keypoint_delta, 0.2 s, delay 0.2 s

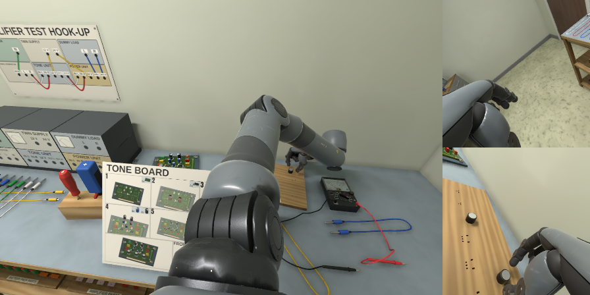R 318 557 643, -4 100 3, -44 -5 90, 15, tips 17 24 124, 25 69 125, 6 44 75, -13 40 67. L -532 224 -267, 0 100 0, 99 0 -12, 96, tips 17 13 122, 29 -106 123, 6 -107 125, -18 -107 121. Base. Head -83 35. Camera 608, 0 58 81, 100 0 0

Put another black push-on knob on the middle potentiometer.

R499503501502501496498500504t500500500i500500500m500500499r500500499 L500500500 B500500500 E501500
